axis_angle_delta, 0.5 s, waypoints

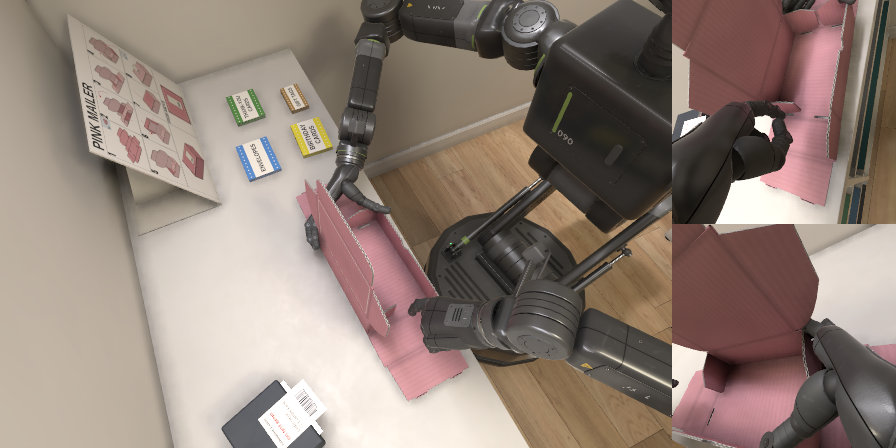R 519 -141 51, 7 91 -41, 98 -14 -15, 96, tips 17 -33 109, 23 124 112, 4 128 111, -13 127 107, -30 123 86. L 503 121 94, -7 11 -99, -58 81 13, 0, tips 32 -78 94, 29 -110 121, 5 -40 64, -10 -38 59, -21 -38 54. Base. Camera 731 202 781, -23 -45 -86, -85 52 -5

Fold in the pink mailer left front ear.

right position: 0.1 -0.1 -1.0; rotation: -0.46 -0.89 0.01 1.8; thumb: -1.7 0.8 0.3; index: -0.2 -0.1 0.0; middle: 0.0 -0.1 0.1; ring: 0.0 0.0 0.1; little: 0.0 0.0 -0.1
left position: -7.9 5.0 -3.1; rotation: -0.85 -0.51 -0.13 2.8; thumb: 0.0 0.0 0.0; index: 0.0 0.1 0.1; middle: 0.0 0.0 0.0; ring: 0.0 0.0 -0.1; little: 0.0 0.1 0.0
base: 0.0 0.0 0.0
